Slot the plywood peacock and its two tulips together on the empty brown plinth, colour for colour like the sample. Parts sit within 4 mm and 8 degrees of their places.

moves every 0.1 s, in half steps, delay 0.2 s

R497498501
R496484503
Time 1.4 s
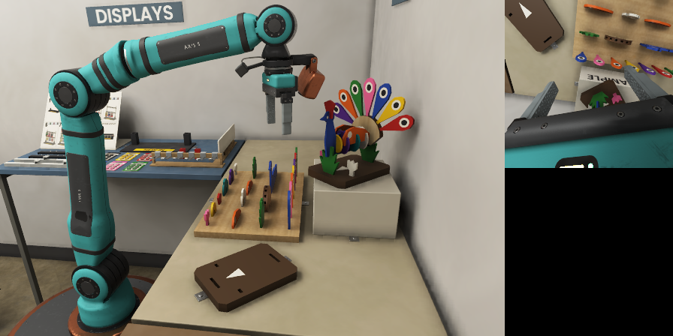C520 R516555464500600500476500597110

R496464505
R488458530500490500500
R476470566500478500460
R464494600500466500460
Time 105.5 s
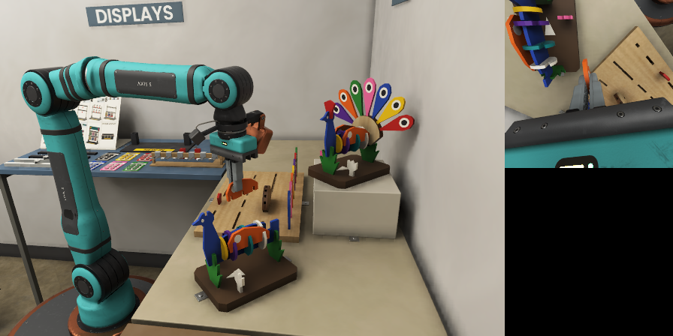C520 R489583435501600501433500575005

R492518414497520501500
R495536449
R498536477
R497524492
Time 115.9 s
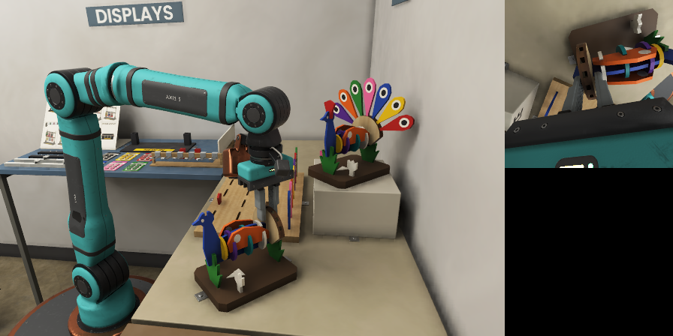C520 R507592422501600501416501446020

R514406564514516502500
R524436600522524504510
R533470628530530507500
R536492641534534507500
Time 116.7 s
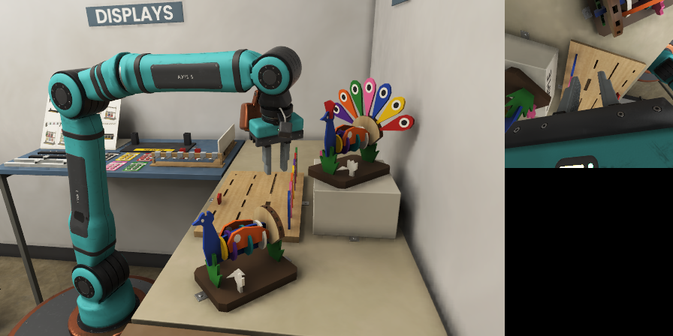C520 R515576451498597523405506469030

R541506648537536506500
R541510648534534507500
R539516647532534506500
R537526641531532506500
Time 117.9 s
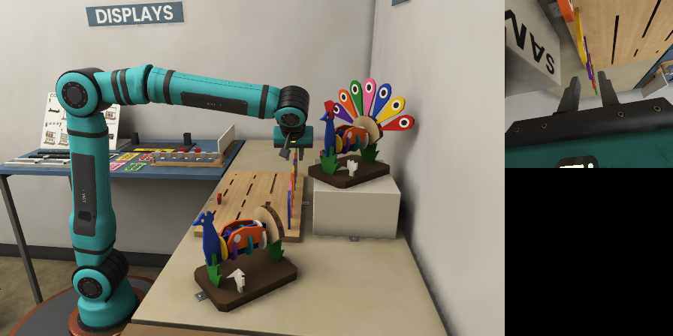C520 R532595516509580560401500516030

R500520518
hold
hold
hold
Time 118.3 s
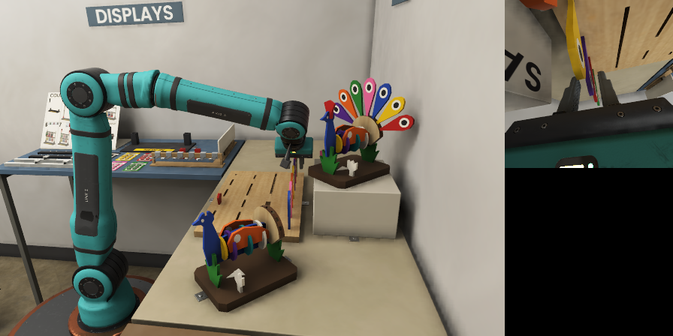C520 R533602522510579560401500516030

hold
R497498501500500500470
hold
hold
hold
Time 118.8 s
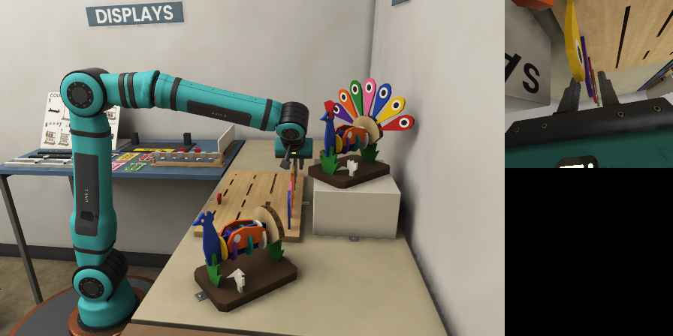C520 R533602522510579561401500516015

hold
hold
R497486501
R497466501
R492436498498500499500
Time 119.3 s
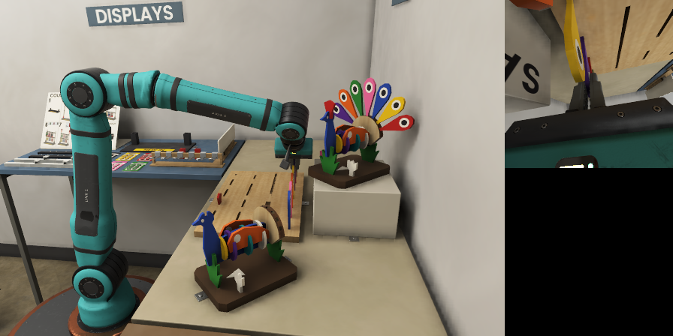C520 R533602522510579561401500516005

R483406494496498500500
R458400482488494503500
R426414465476490504500
R399440452466486506500
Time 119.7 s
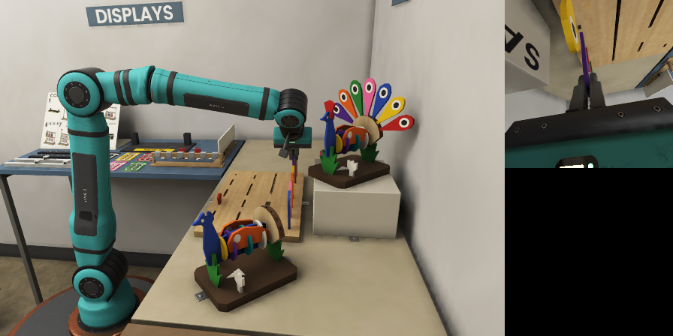C520 R529588520508581557401500514005

R381460442461484508500
R380474435458482509500
R389480426457480511500
R405480415456480510500
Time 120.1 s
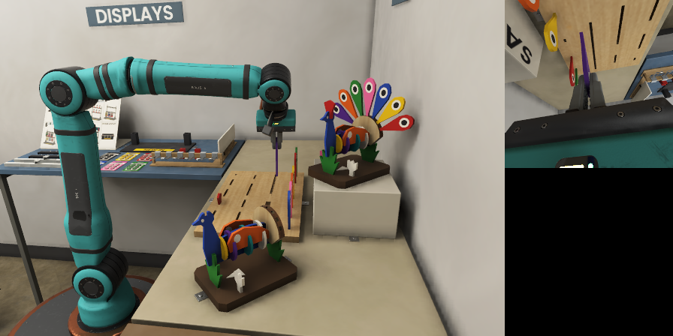C520 R513581512502591542400499507005

R424480402455482512500
R444480390455482512500
R462480378455482512500
R481478367457482511500
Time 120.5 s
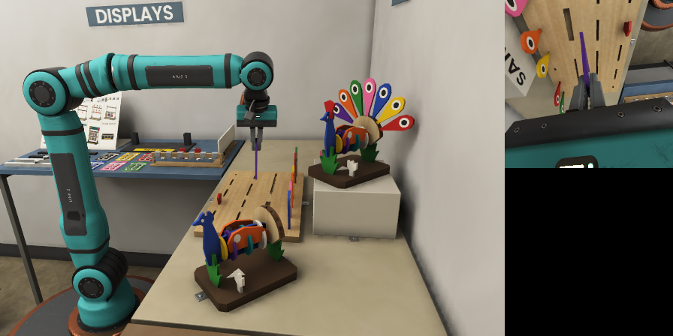C520 R500578497494598518400494497005

R493478360457482511500
R502488355458482509500
R504502356463484509500
R503518371471488506500
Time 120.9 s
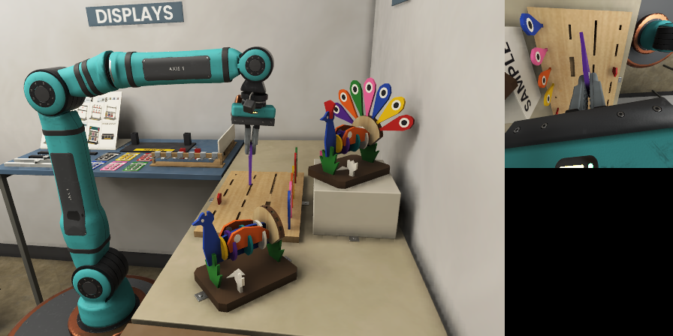C520 R498575474487599494401487489005

R501530394480492504500
R498534424
R498528453
R499518473
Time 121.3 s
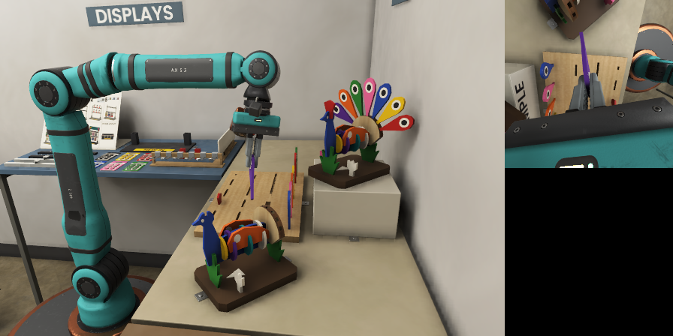C520 R499579456485597480403483486005

R499508488
hold
hold
hold
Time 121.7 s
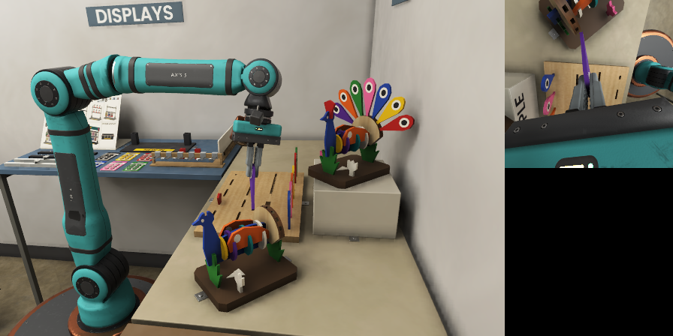C520 R499581452485597480403482486005

R502500496
R504500491502500501500
R507498490
R508496493
R508494497
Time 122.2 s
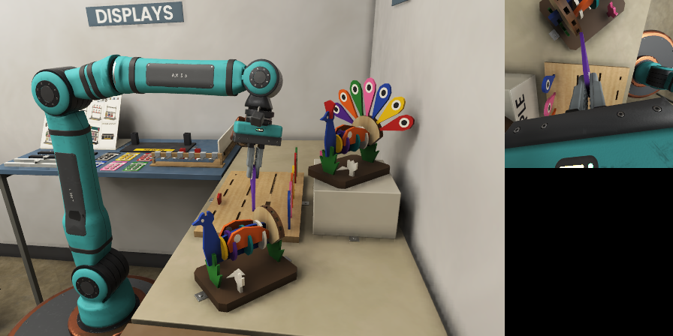C520 R500582451485597480403482485005

R506494501498498499500
R494498504493486492500
R480506504486474487500
R468510503483466481500
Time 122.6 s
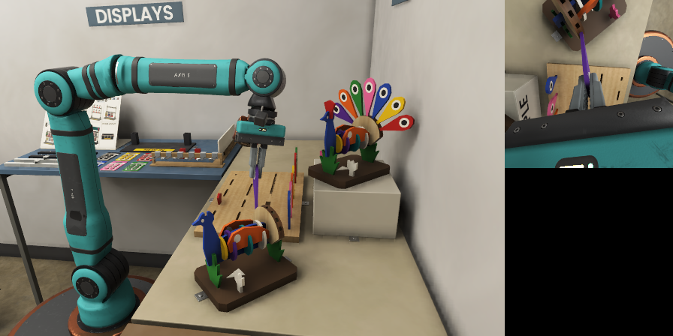C520 R501581451486597479403483484005

R464514501480462477500
R463516498480462477500
R464518496479462475500
R466520493481462474500
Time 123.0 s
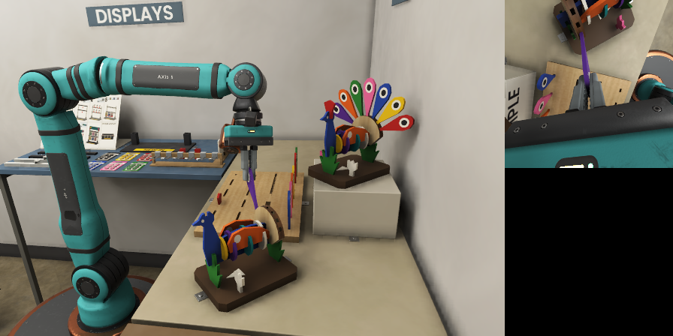C520 R496584450503595468407491466005

R468522489481464474500
R479518488487474481500
R492514485
R503512484
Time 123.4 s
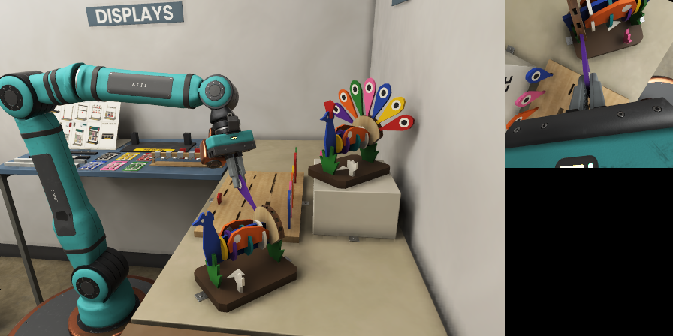C520 R491588449523589461415499448005

R508510484
hold
hold
hold
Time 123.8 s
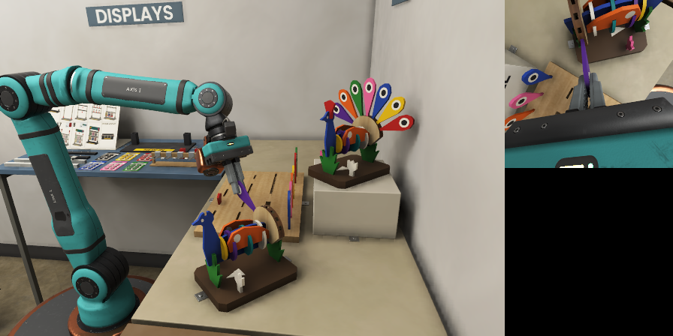C520 R492590446525588460416500446005

hold
R498498499500500500517
hold
hold
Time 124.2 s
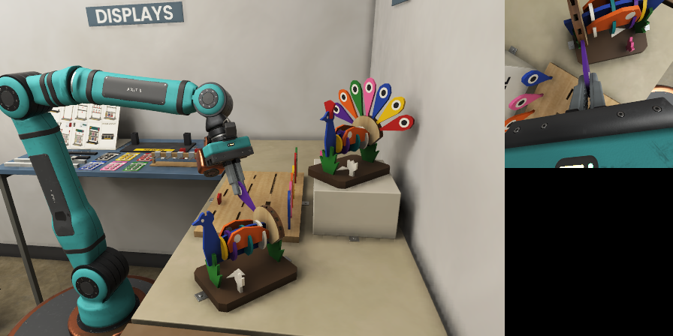C520 R492590446525588460416500446018

hold
R495488506
R489470515
R482442529
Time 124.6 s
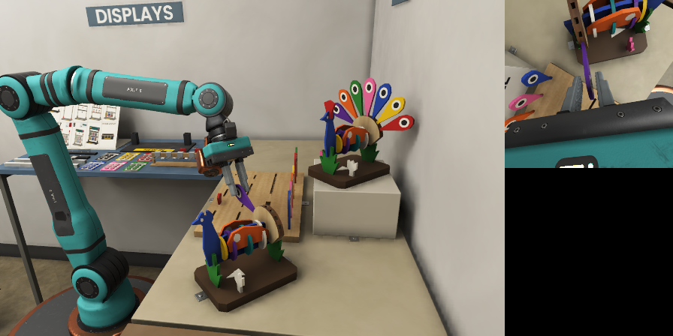C520 R492590446525588460416500446022

R479416545504502500500
R485414564513506501500
R505434580524512505500
R524468586534516507508
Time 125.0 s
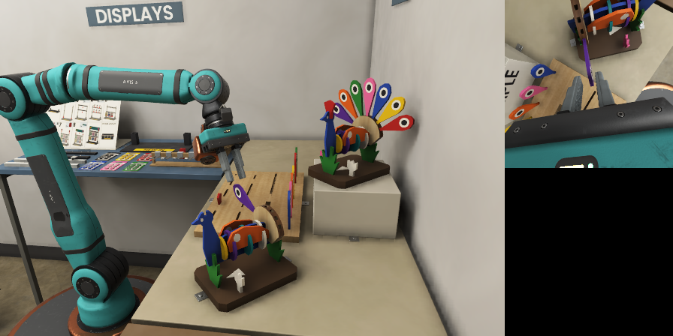C520 R489578453525589462415501447022

R539496587540518508500
R543512582542518509500
R546520581544518510500
R548522580545518508500
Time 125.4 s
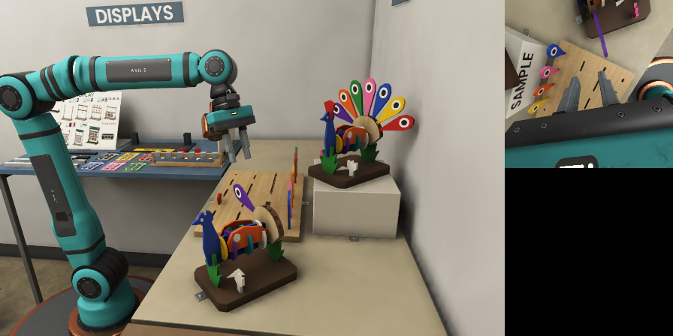C520 R494575467518596479410507456030

R551522579545520508500
R551524579545520508500
R551522579545520508500
R551522579545520508500
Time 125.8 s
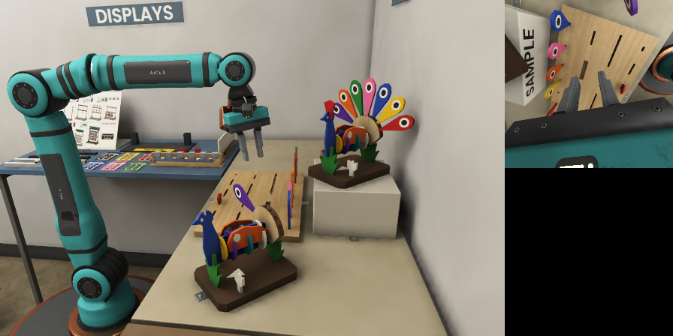C520 R502579480512599501406512469030

R549520578545518508500
R551520579545518508500
R551520579545520508500
R554520578545520508500
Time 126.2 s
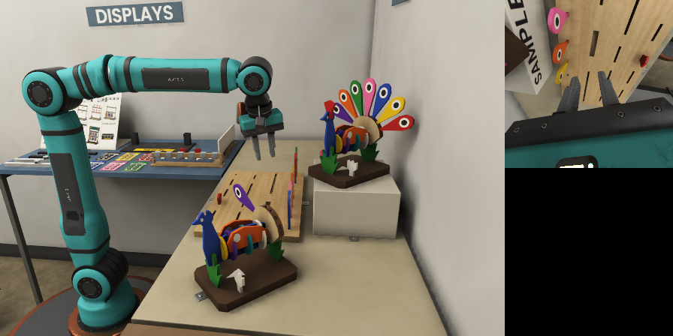C520 R511583493508597525402513482030

R554518578545520508500
R554518578545520508500
R552516577545520508500
R552516577545520508500
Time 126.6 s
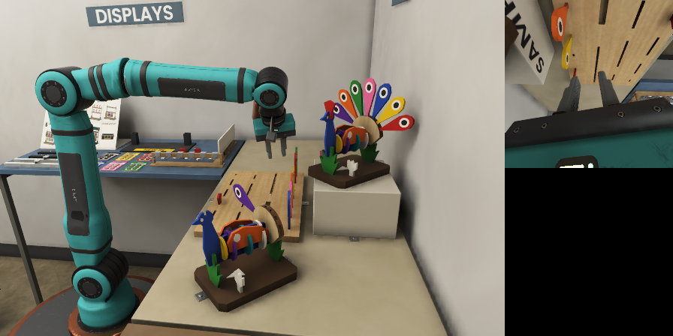C520 R520586506508588547401511497030

R554516578545520508500
R554522583543518507500
R553530589540518508500
R545542592532514506500
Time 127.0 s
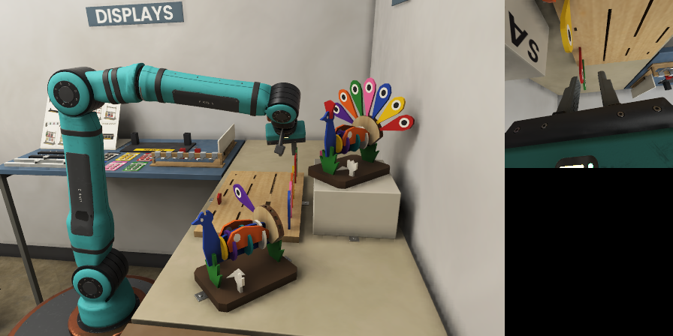C520 R528589519510574566401505509030

R533552589
R519552573
R509540551
R504524529
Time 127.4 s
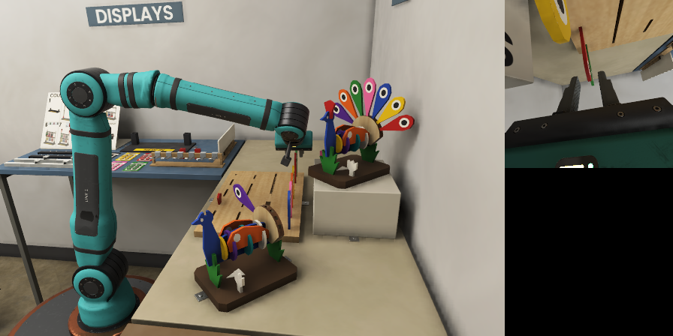C520 R535597534512565575401500515030

R500510513
R499504506
hold
hold
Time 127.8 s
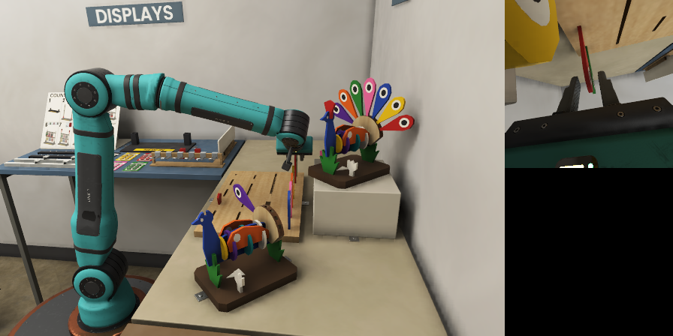C520 R535600537512565575401500516030

hold
R498498499500502500470
hold
hold
hold
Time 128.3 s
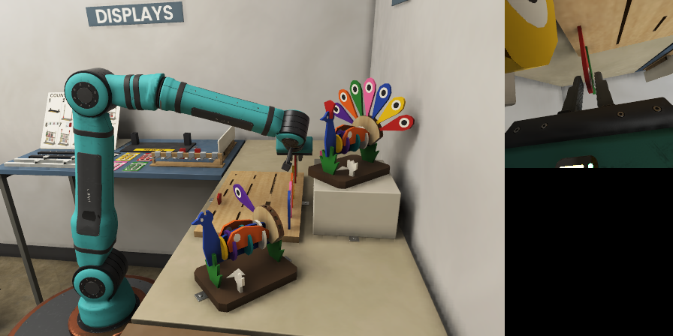C520 R535600537513565575401500516005

R497484501
R497462501
R495430497
R491400491501502503500
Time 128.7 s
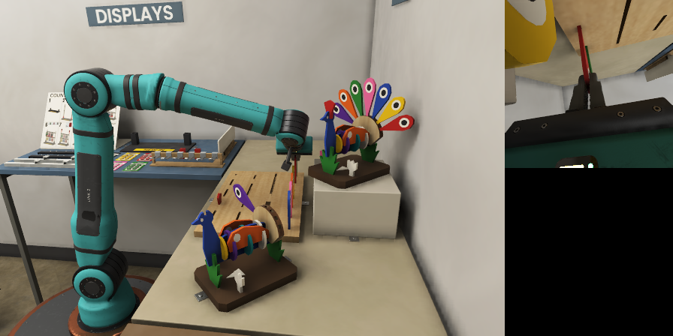C520 R535598537513565575401500517005

R479384475502510510500
R461388451503518517500
R445412430504526524500
R434440416504532529500
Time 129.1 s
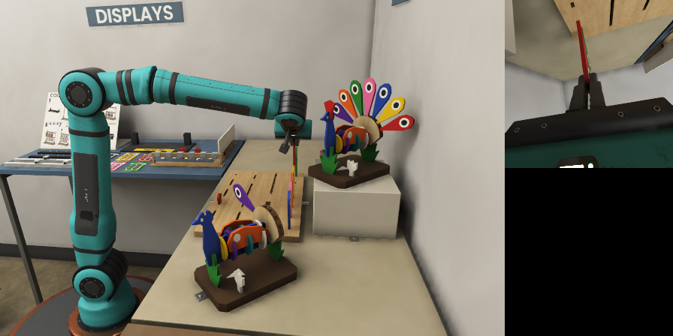C520 R533581534513565575402495521005

R430466410504534533500
R429480407504536535500
R427486406504536535500
R427490406502536534500
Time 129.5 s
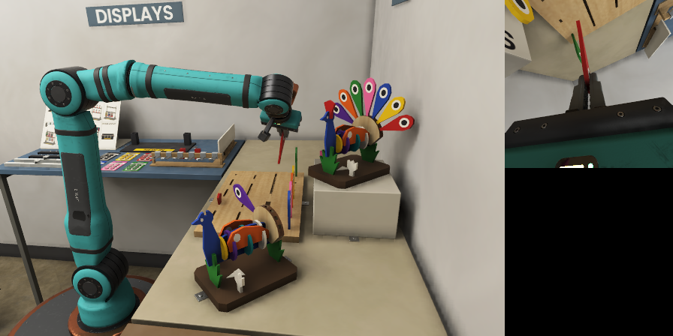C520 R522574519516565574410478539005

R425490405502536534500
R427490406502536534500
R429490407504534535500
R432492406504534533500
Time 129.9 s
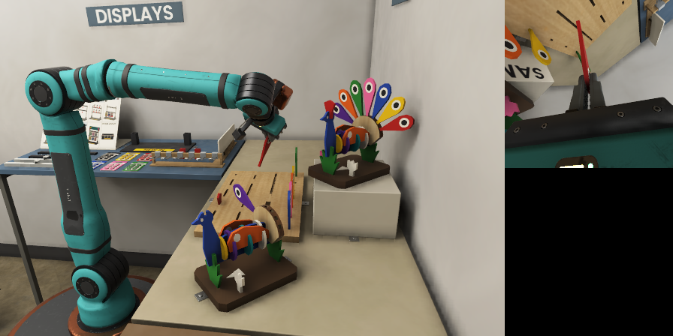C520 R510572503518567572427461555005

R437494404502534534500
R441496404502536534500
R448496403502536534500
R453498403504536535500
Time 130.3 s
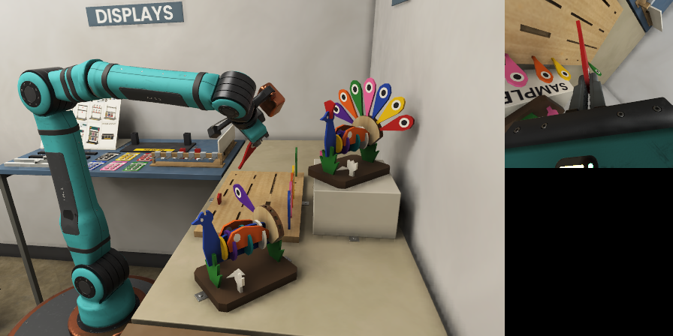C520 R500571487519569570448447567005

R460500402504536535500
R467502401504536535500
R474504400502534534500
R479506399502534534500
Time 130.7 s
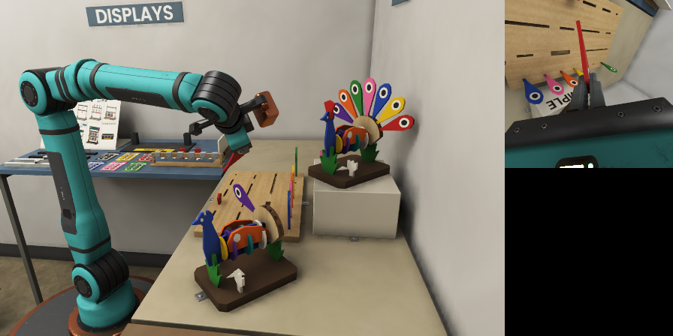C520 R493571471520571567475438574005

R486508398504534535500
R493510397504536533500
R499512398504536533500
R506514397502536534500
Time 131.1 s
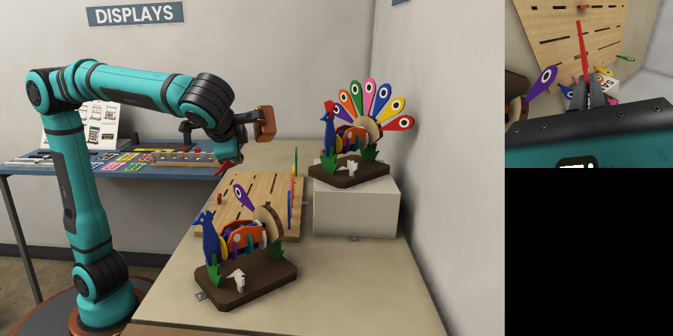C520 R491572454519574565502434575005

R511516397502536534500
R517518398502534534500
R524520398504534533500
R531520397504536533500
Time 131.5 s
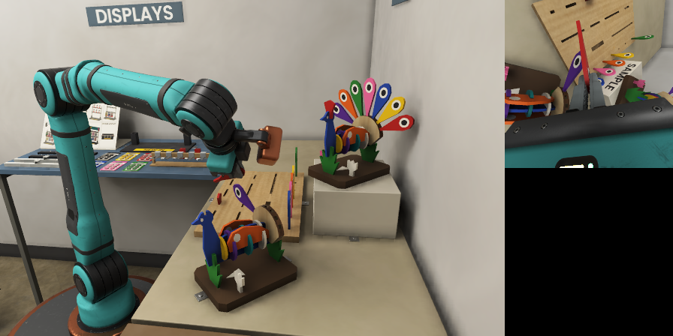C520 R493575436518576562530435570005

R536522395504536533500
R540524395504536533500
R545526395502536534500
R548526394502536534500
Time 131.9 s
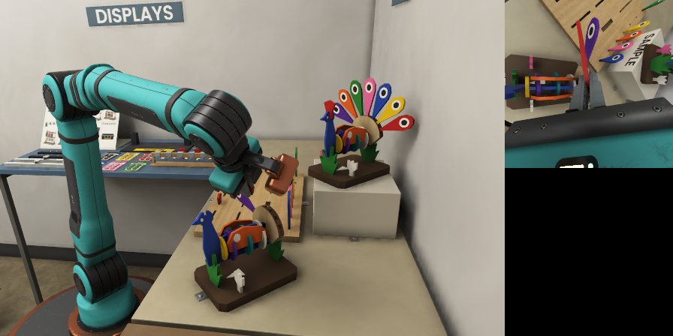C520 R500580417515578561559443558005

R547524396503534532500
R547526396504534533500
R547526396504536533500
R548526394504536533500
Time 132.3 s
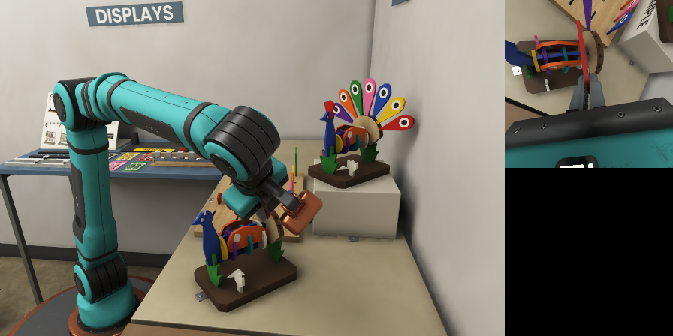C520 R508584399512579560579456543005

R547526400504536533500
R546526411504536533500
R538526447503530530500
R521520497501522522500
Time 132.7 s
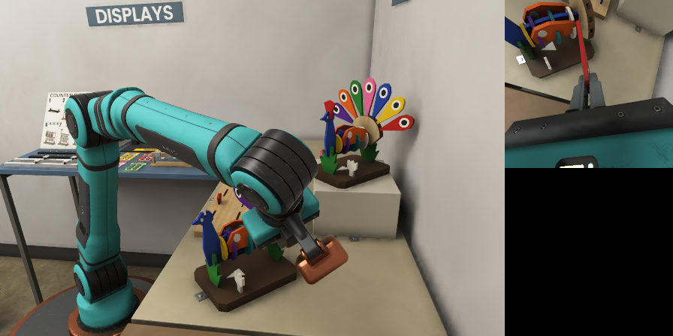C520 R516588384509580560592470526005

R506514534500514513500
R497504543
R496502531
hold
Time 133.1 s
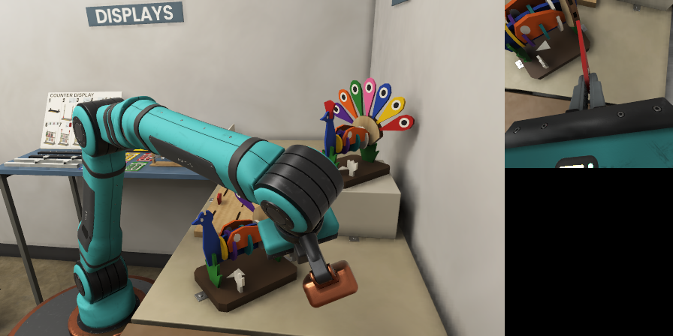C520 R518592386507580559597480516005

R497500505
hold
hold
hold
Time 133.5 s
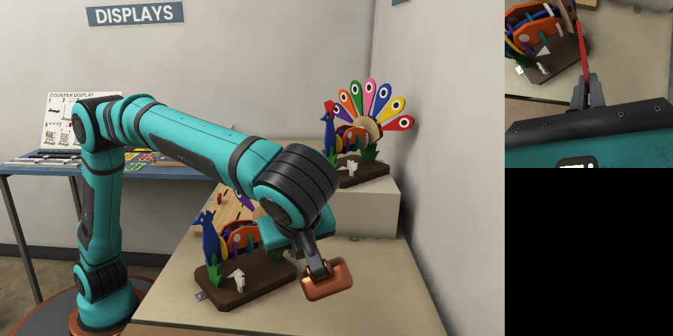C520 R518592387507580559597480516005

hold
hold
R496496503
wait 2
R496500505
R492504507
R490506506
R489506504
R489506499
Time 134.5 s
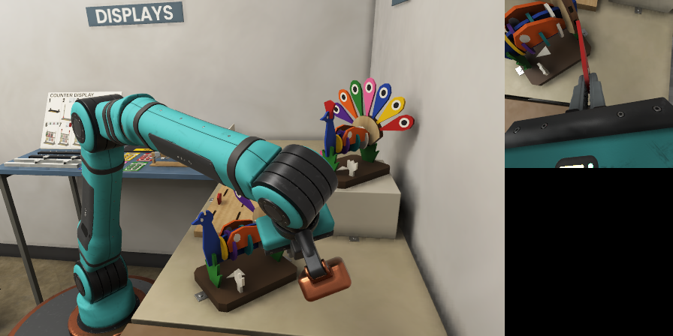C520 R518593388507580559597480516005

R492504498497500501500
R502494501486492502500
R510482507475482506500
R518472513466474506500
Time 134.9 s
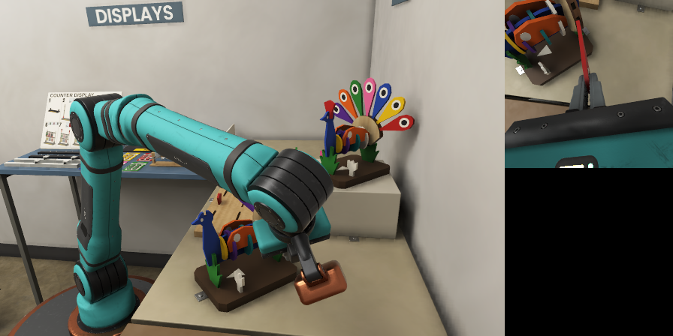C520 R517594388506581558597481517005

R522468519462470506500
R523468522462468506500
R522468524463468504500
R522472528463468503500
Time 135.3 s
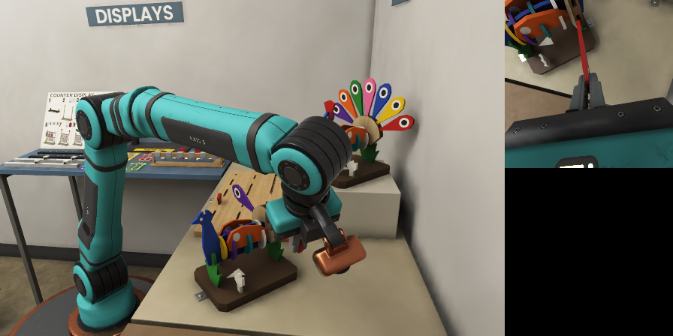C520 R520590390495591540593489535005

R519474529464468501500
R511482527476476500500
R501494525
R493510519501496503500
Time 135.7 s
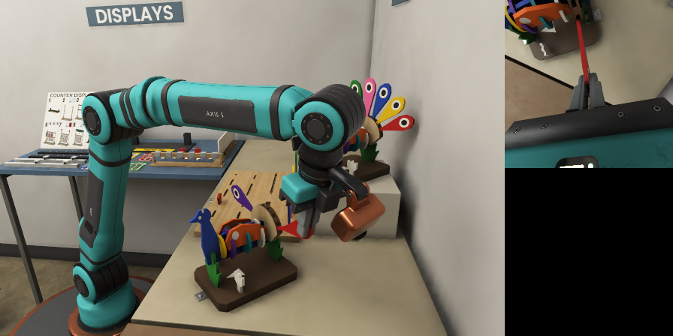C520 R524586394488597520585499552005

R490522517510500507500
R491524515512500508500
hold
hold
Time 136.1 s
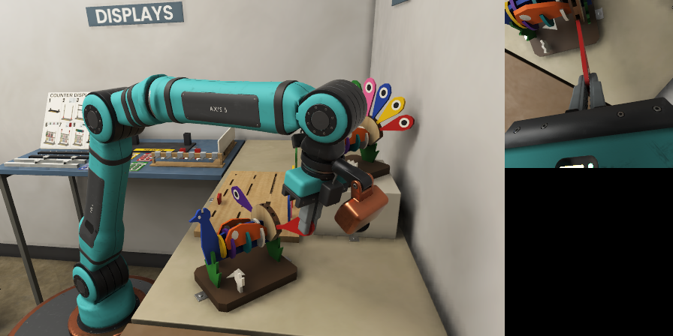C520 R524587395486597521584500554006

hold
hold
hold
R503496495502500501500
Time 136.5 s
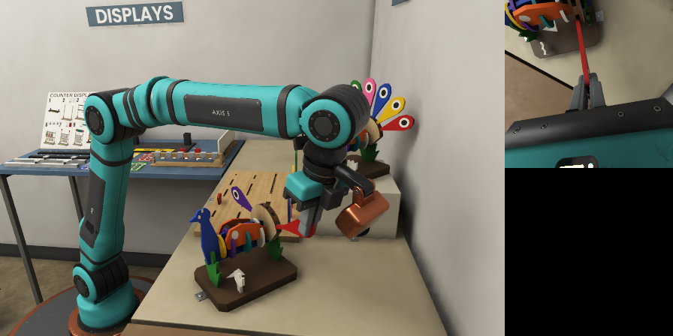C520 R524587395486597522584500554005

R511486476501502498500
R506488469511510496500
R495498469520522494500
R482508476528528493500
R474512485530532492500
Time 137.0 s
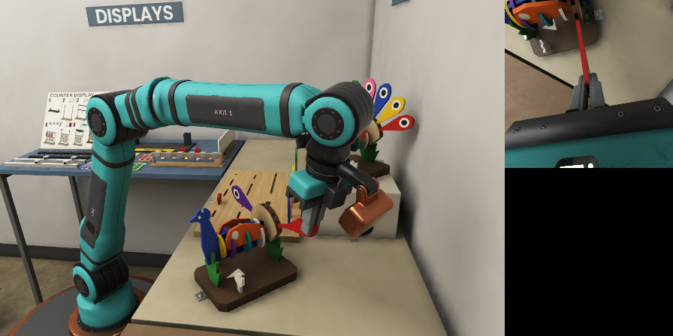C520 R525586392487596525585498552005

R474516490532532493500
R473516492532532493500
R472518494532532493500
R473516496530532492500
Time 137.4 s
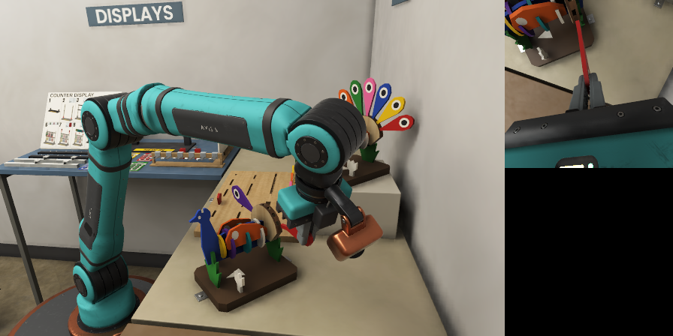C520 R522589389497591542593487535005

R480512500522522495500
R488504501
hold
R497498501500502500500
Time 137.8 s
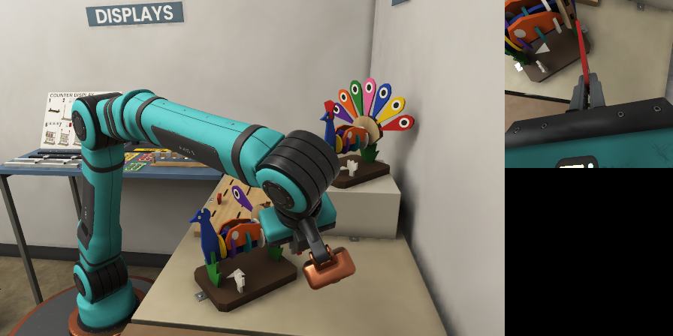C520 R518592388508583556596480517005

hold
hold
R491488509494500495500
R488482516488500492500
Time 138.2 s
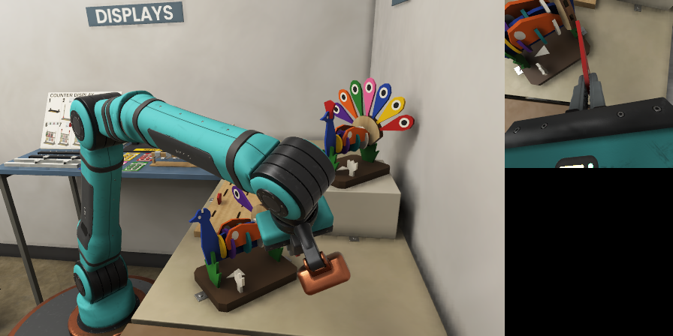C520 R518592388508582556597480515005

R484484519488500492500
R486494516
R489504508
R491508505
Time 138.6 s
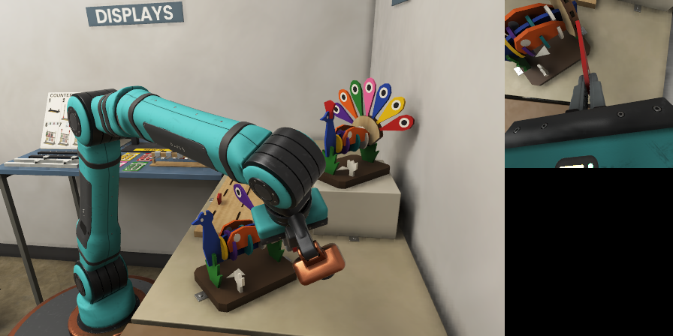C520 R517590390511585552596477516005

R491506500498498499500
R492502498496498500500
R500492500486490502500
R508482506474482508500
